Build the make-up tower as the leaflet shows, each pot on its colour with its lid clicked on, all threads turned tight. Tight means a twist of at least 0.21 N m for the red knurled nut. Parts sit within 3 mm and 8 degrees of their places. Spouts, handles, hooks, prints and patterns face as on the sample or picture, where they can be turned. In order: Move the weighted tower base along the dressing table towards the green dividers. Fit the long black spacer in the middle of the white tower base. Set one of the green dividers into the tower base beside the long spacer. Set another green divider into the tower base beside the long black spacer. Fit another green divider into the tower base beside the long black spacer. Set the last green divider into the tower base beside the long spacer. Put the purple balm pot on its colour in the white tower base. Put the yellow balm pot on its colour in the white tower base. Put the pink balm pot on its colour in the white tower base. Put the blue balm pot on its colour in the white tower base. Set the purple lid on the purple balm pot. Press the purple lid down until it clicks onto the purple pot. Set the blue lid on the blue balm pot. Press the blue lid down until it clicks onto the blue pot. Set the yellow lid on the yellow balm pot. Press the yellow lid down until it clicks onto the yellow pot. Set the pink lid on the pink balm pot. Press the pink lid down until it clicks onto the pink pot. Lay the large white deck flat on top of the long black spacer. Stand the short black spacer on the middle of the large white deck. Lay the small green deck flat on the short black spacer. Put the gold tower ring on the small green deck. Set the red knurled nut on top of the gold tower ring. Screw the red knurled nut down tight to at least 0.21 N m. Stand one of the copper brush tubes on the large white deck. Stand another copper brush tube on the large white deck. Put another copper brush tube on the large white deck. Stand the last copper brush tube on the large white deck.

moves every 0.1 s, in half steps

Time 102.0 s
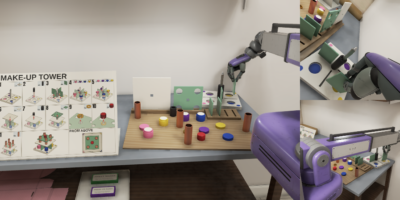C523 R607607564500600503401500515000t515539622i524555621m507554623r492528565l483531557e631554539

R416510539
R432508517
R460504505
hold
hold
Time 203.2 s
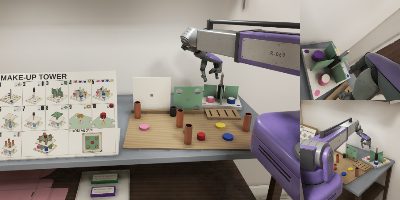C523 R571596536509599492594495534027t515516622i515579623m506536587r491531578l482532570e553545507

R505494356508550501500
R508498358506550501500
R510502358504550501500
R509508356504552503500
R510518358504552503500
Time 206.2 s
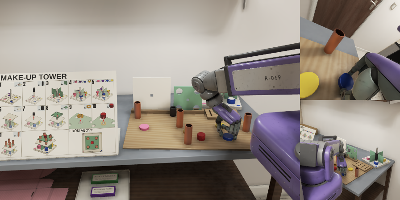C523 R574629466500600500586500450017t515522622i515572623m506534582r491530575l483531565e561570457

Rm500498496r500499496l501499496
Rm500499496r500499496l501499496
Rt501511498i501490499m501499496r500499496l500499496
R502492500t501507499i501494500m501499496r500499496
R502478500m500499496r500499496l500501499
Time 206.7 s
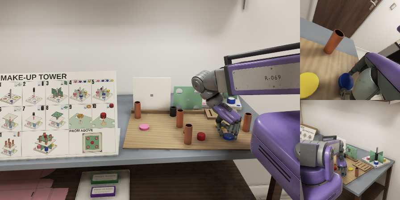C523 R574628466500600500586500450016t515522622i514573623m507532577r491529570l484530559e561570457

R505464507500496500500i501492499m500500497r500500496
R509452521500490500500
R518450548500476500500
R529456581502460500500
R536468608502446500500t500510498i501491499m500500499r500500497
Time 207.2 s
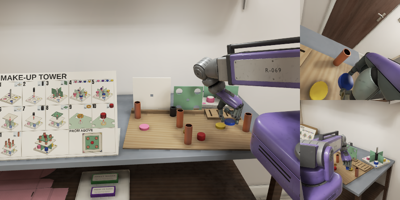C523 R577618475500600500593500464016t515521622i515572623m507532574r492529568l484531559e563561461

R540480620500440500500t501511497i502489498m500500497l501500500
R543488626502438500500t501513497i502487498l500500499
R545494627502436500500t501514496i502486498m500500497r500500497
R545496625502436500500t501516496i502484498r500500497
R545498627504436499500r500500497
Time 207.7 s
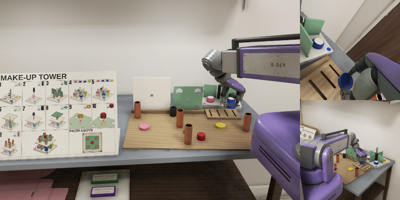C523 R588615509499600498598501522015t515522622i515572623m507532570r492529565l483531557e571559476

R543502628504436499500t501515496
R543504626504436499500
R542506620504440499500
R536508606504446499500
R529512583504458499500
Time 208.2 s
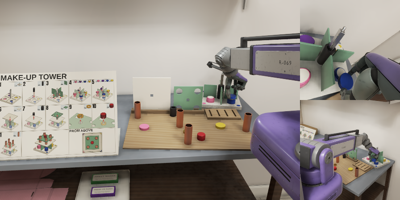C523 R598617538500600499575501566015t515522622i515572623m507532570r492528565l483531557e584561492

R519516552504472501500
R512514527502486502500
R505506509502494500500
Rt502513497i501487498l501500500
Rt501508499i500492499
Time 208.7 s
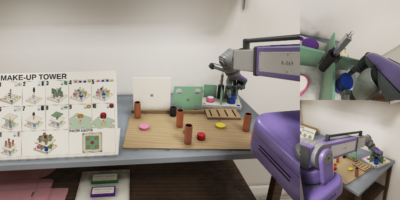C523 R600619544500600500568500573015t515522622i515572623m507532570r492528565l483531556e589563497

Rt501506499i500493499m500500501l501500502
Rm500500502r500501499
R502500498m500500503r500501500l500500503
R503500496l500500503
R503504496
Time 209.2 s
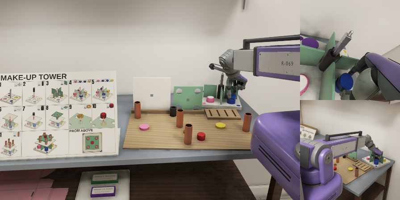C523 R600619543500600500568500573016t515521622i515572623m507532573r492529566l483531558e589563496

R502508498
R502510498
R502510498
R502510498
R502508500
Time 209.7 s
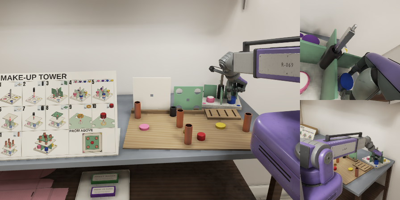C523 R600622543500600500568500573016t516521622i515572623m507532573r492529566l483531559e589566496

hold
Rt500509498i501492499
Rt500511498i501490499m500500499r499500498l501500500
Rt500512497i502488498m500500498r500500497l501500499
R500502500t501514497i502486498
R500504500t501516496i502484497m500500498
R500506498
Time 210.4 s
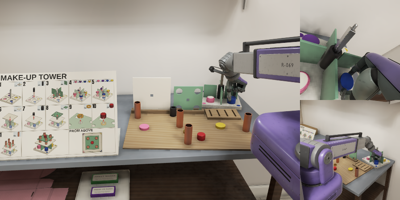C523 R600622543500600500568500573015t515522622i515571623m507532571r492529564l483531557e589566496

hold
Rt501515497
hold
hold
R502500500
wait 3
R502498500
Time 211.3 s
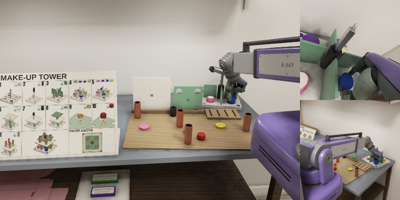C523 R600622543500600500568500573015t515522622i515571623m507532570r492529564l483531557e589566496

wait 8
Rt501508498i501492499r500500499
Rt500499500i500499500r499500500l500501500
Ri500501500r499500500l499500500
Rr500500499l500499500
Rt500499500i500501500r501500500l501500500
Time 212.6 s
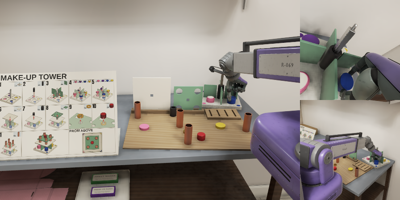C523 R600622543500600500568500573018t515520622i514573623m507532570r492529564l482530557e589566496

Ri500501500l501500500
Rt500496500i500504500
hold
Rm500500503r499500503l500500503
Rt500499500i500502500m499502509r499499505l500499506
R502490498m499503510r499501509l500501507
R500476498m499503507l500500507
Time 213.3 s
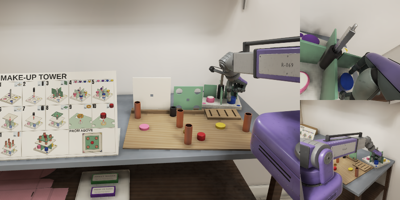C523 R600622543500600500568500573025t514516622i515578623m507534577r492529570l483530561e589566496

R500472498t500505500i500496500m500503509r499503508l500502509
R498482500t500508500i500492500m500502507
R500492500t500511500i500489500
R500496500t500511500i501488500l500501502
R500498500t501510500i501495500
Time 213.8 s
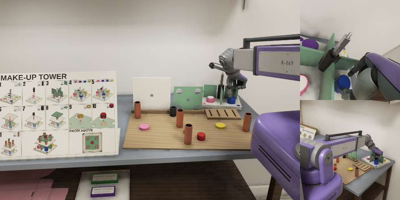C523 R600618543500600500568500573011t515526622i515568623m507536586r491532578l482532570e589562496

R500500500t501503500i501495500
Rt500504500i500497500
R502500498t500501499
Rt501507498i501492499m500499498r500499497l500500499
Rt500502500i500499500m500500501r500499499l500500501
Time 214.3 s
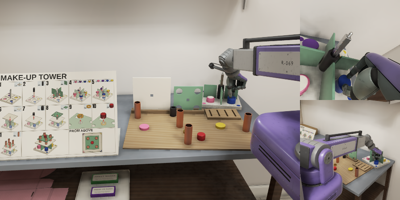C523 R600618543500600500568500573001t515533621i516561622m507536586r491532578l482532570e588563496

Rt500504499i501496499m500499500l500500501
Rt499499501i499503501m500500501
R502502500
R502508500
R502510498i500501500
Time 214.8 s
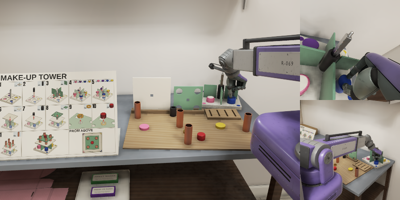C523 R600619544500600500568500573000t515534622i516562622m507536587r491531578l482532570e588563496

R502512498
R502516498
R502518500t500501500i499504500
R502524500t500506499i500498500m500500498r500500498l501500499
R502528500t501511497i501492499m500498496r500499496l501499497
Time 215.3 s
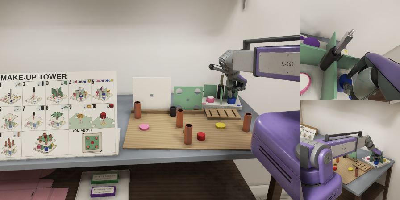C523 R599620543500600500568500573000t515536620i516563622m507536586r491531578l482532570e588564496

R504532501t502513496i502488498m500498496l502499496
R503502504m500498496r500499496l502499496
Ri502488497m500498496r500499496l502500496
R503500504500500500500i502491497m500498496r500499496l501499496
Ri501492497m500499496r500499496l501499496
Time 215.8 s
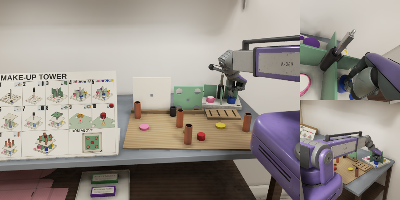C523 R599620544500600500568500573000t516543619i517554620m506534581r492530573l484531563e588564497

Rm500499496r500499496l500499496
Rm500499496r500499496
Rt499492503i499507502m500501503r500501504l499503510
R502498498t499491503i499508502l498503508
R502486498t499488503i499510502l499503510
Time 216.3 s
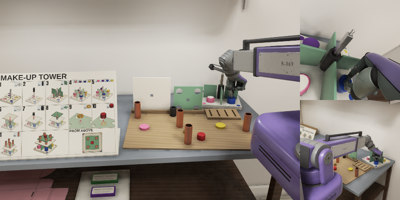C523 R600620543500600500568500573000t516539620i516559622m506534581r492530575l482532567e589564496

R502472498t499487503i499508502m500501503r500501503l499501504
R501466496t499492501m500502505r500501503
R499468490500504500500t499497500i499502500
R486480468500510500500l501500501
R474488443500516500500t500501500
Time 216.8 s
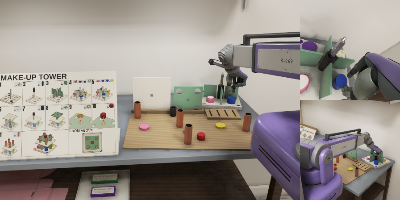C523 R598614541500600500570500571006t515530622i515565623m506536586r492531578l482532570e587559494

R460494410500524500500
R449496390500532500500t500496500i500504500
R441498377500536500500t500493500i500507500
R441500375498536500500t500490500i500510500
R441506375498536500500t500489500i500511500
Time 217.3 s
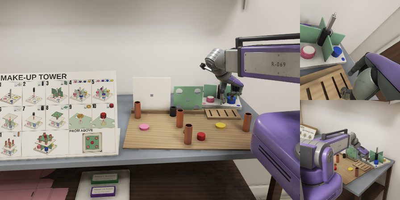C523 R586613514500600501587499550015t515524622i515571623m506537587r492531578l482532570e573558474

R441514377498536500500
R447528388498534500500
R455542403496530503500
R472546437496520503500t500499500
R486540468
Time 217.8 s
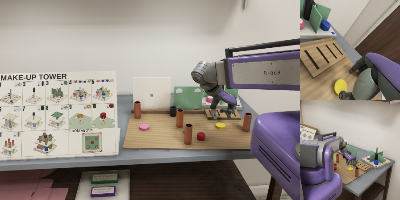C523 R573622488500600501597500525027t515516622i515579622m506537587r492531578l482532570e561564457

R497524490498502500500
hold
R502500500
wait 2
R502510500
R502520500
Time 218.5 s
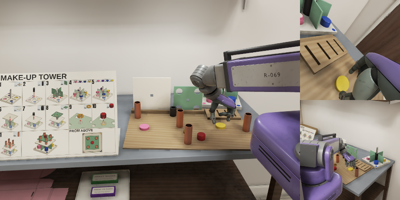C523 R573624487500600500597500525027t515516622i515579622m506537587r492531578l482532570e560567457

R502524502
R502520502t501502500i500496500
R502512500t501505500i500493500
Rt500508500
Rt500509500
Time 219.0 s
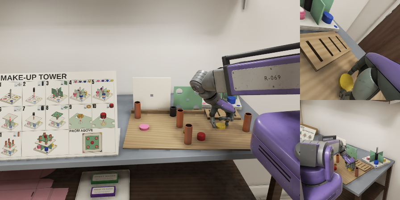C523 R573629487500600500597500525021t515520622i515573623m506537587r492531578l482532570e560570457

R502500500
Rt500501499i500497500m500499499r500500499
Rt501505498i501490499m500498496r500499496l501500497
Rt501510497i501484498l502499496
Rt501512497i501486498m500498496r500499496
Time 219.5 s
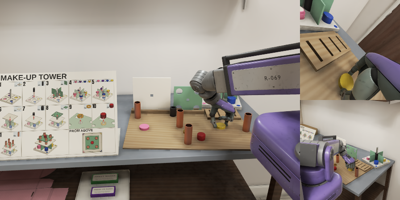C523 R573629487500600500597500525017t515521622i515572623m506535584r492531576l483532568e560570457

Rt501515497i501486498m500498496r500499496l502499496
Ri502486498m500498496r500499496l501499496
Rm500499496r500499496l501499496
Rm500499496r500499496l501499496
Rm500499496r500499496
Rm500499496r500499496l500500498
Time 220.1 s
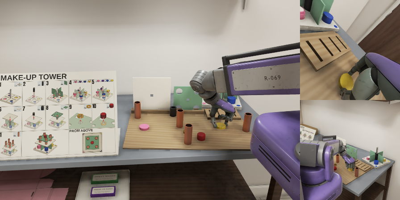C523 R573629487500600500597500525015t515522622i515571623m507532576r492529569l484530560e560570457

Rm500499496r500499496l500501498
hold
Rm500500497r500500496l500501499
hold
Rm500500497l500501499
hold
Rm500501498r499501497
R502494500
R502480500
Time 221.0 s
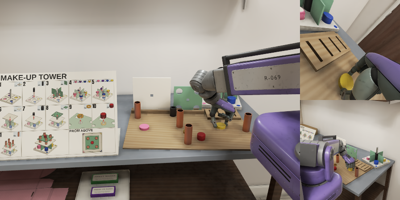C523 R573628487500600500597500525015t515522622i515572623m507533570r492529564l483531557e560570457

R502454502
R505428505500498500500
R508406517500488500500
R513388537500474500500
R520388562500456500500
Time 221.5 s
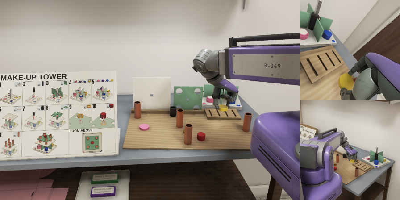C523 R574607493500600500593500536015t515522622i515572623m507533570r492529564l483531557e562555458

R529402585500442500500
R537426596502430500500
R541446599502426500500
R543464597502424500500
R545478597502424500500
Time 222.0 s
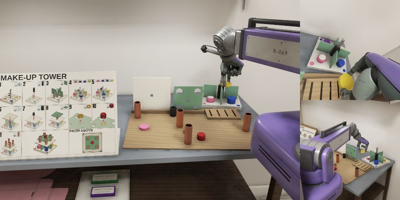C523 R583592517500600499556501583015t515522622i515572623m507533570r492529564l483531557e578541467

R545486595502424502500
R543494595502424502500
R543500597504424501500
R543506599504424501500t502514496
R543514599504424501500
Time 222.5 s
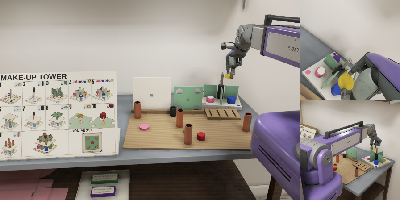C523 R593592541500600499493501600015t515522622i515572623m507533570r492529564l483531557e599540486

R543524601504424501500
R541540599502426502500
R541558599502426502500
R535580586502434502500
R529598567502450502500
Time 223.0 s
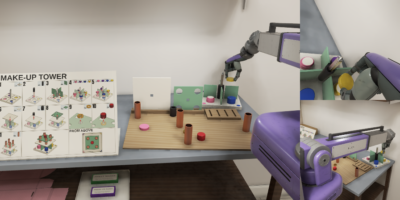C523 R603606565500600500436500577015t515522622i515572623m507533570r492529564l483531557e621551518

R517592538500470500500
R508570517
R503540504502496500500
R502516498
hold
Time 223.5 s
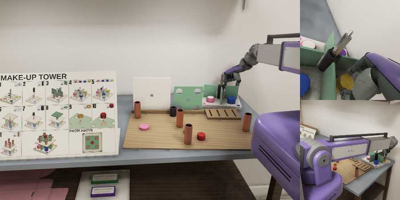C523 R604619568500600500429500571015t515522622i515572623m507533570r492529564l483531557e625564526

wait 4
R500496498
hold
R500496498
hold
hold
hold
R502498498
R502502498
R502506498
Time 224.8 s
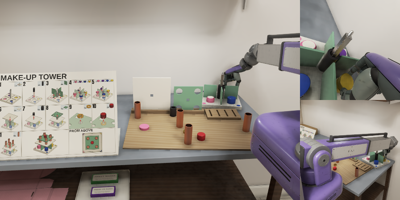C523 R604619568500600500429500571015t515522622i515572623m507533570r492529564l483531557e625564526

R502510498
R502510498
R502510498
R500508498
hold
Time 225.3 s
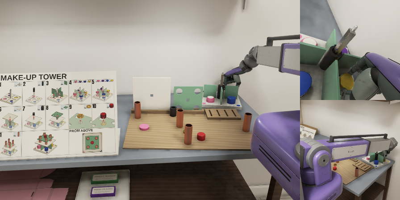C523 R604622568500600501430500571015t515522621i515572623m507533570r492529564l483531557e625567526

R502498498
hold
R500498500
hold
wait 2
Rt501510498i501489498r500500499
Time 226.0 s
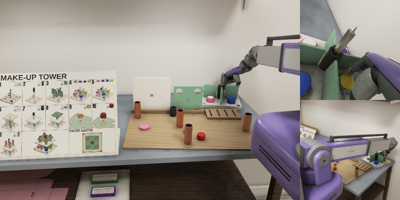C523 R604622568500600500429500571015t515522621i515572623m507533570r492529564l483531557e625566526

Rt500503500i500496500
Rt500499500i500501500r499500500l499500500
Rr499500500l499500500
Ri500501500r500500499l501500500
Rt500499500i500501500r501500500l501500500
Rt500497500i500503500
Rt500496500i500504500
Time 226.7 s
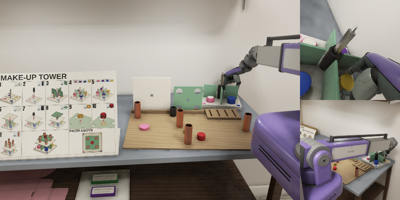C523 R604622568500600500429500571019t515519622i515574623m507533570r492529564l482531556e625567526

Rm500500502r500500501l500500502
Rt500499500m500500506r499500503l500500508
Rm500500509r499501509l500499508
Rm500501507l500500506
Rm500501505l501500506
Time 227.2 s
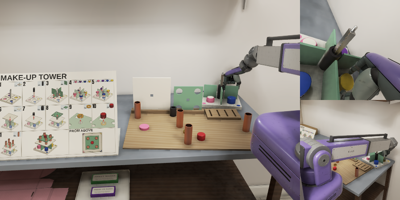C523 R604622568500600500429500571024t515517622i515578623m507533578r492530573l482531564e625567526

Rm500501503r500501503l501500505
Rm500501503r500501503l500500504
Rm500501503r500501503
Rm500501503r500501502l500501502
Rm499501503
Rm499501503l500501502
Rm500501503
Rm500501503l500501502
Rm500501502
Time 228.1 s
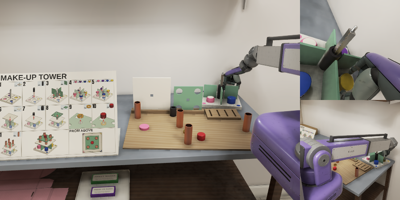C523 R604622568500600500429500571025t515517622i515578623m506535586r492531578l482532570e625567526

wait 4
R502496498
R502486498
R502476498t500501500i500506499
R500478498t500504500i500502499
R500488498t500508501i500498500
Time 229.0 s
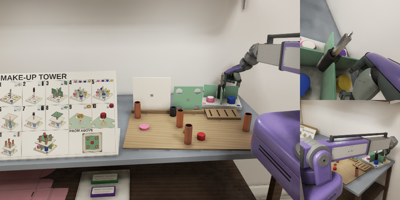C523 R604619568500600500429500571026t515518622i515581623m506536587r492531578l482532570e625564526

R502494498t500510500i500492500
Rt500510500i500490500
R502498498t500510500
R502500498i500493500
Rt500502500i500495500
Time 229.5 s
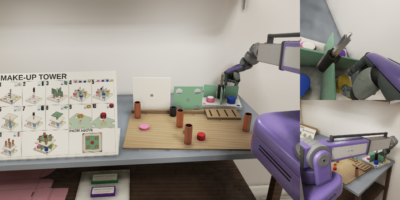C523 R604618568500600500429500571006t515532622i515570623m506536587r492531578l482532570e625564526

Rt500502500i500495500
R500498498i500495500
Rt500499500i500498500
Rt500505498i500495499m500500499l501500500
R502500498t500501500i500498500m500501500
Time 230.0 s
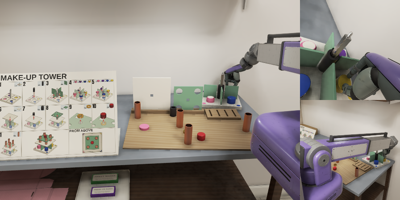C523 R604618568500600500429500571000t515534621i516562622m506536586r492531578l482532570e625564526

R502504498t500504498i500495499m500500499
R502508498t501508497i501492498m500499497r500499496l501500498
R500510498t500499500i500501500m500500501r499500500l500501501
R500512498t500497502i500503501m500500501
R500516500t499493503
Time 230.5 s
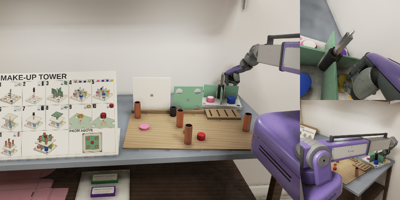C523 R604620568500600501430500571000t516539620i517558621m506536586r491532578l482532570e625565526

R500520500t499498501i499506501
R500524500t500504499i500495499m500499496r501499496l501499497
R500528500m500498496l502499496
R500532500t500501501i500498500m500498496
R500502502500500500500t500498502i500499500m500498496r500499496l502499496
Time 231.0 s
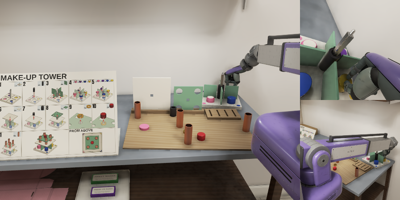C523 R604620568499600501430499571000t515540619i516559622m506534583r492531575l483531567e625566526

Ri500501500m500499496r500499496
Ri500501500r500499496
Ri500499500l500501500
Ri500499500
Rm500500501r499500499
Rt499496501i500502500m500503508r499500505l500500505
R500496498498500500500t499491502i499506501
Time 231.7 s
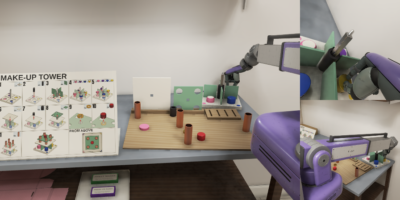C523 R604620568500600501430499571000t516538621i516559622m506534581r492530573l482531565e625565526

R500482498t499489502i499506501r500501504l500500505
R502462498t499489502r500501502
R499444496t500499500i500499500r500501501l500501502
R493424491t500500499i500502500
R480404483502500498500t500497499i499506500
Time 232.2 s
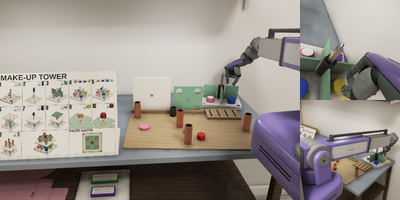C523 R603609568500600500430500571006t515529622i516563622m506537587r491531578l482531570e624556525

R459396467502502498500t500493500i499510501l500501501
R439398451502502498500t500490500i500511500
R422414440502504498500t500489500i500511500
R411432433502504498500t500492500
R402450426504504497500
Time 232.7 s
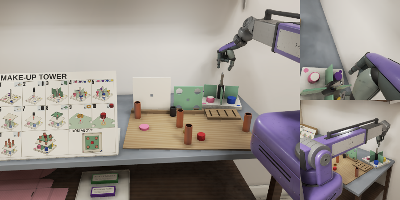C523 R588587556502600502432500573025t515517622i515578623m506537587r491531578l482532570e609536512

R399462422503504496500
R397470421503504496500
R395478421502504498500
R395486421502504498500
R397490421504504497500
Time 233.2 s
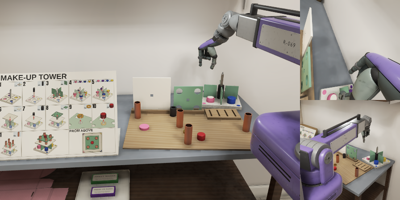C523 R561580536506600504434501576027t515516622i515579623m506537587r491531578l482532570e585531491

R397494421503504496500
R395498419504504497500
R395504421502504498500
R395508419502504498500
R397514423504504497500
